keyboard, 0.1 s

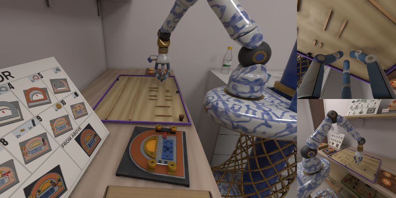R 87 286 930, 0 100 -2, 4 2 100, 20, tips 0 -18 147, 15 9 147, -15 9 147. Base. Camera 348, 0 42 91, 100 -1 0

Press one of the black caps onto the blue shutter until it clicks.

> d2 f2 w22
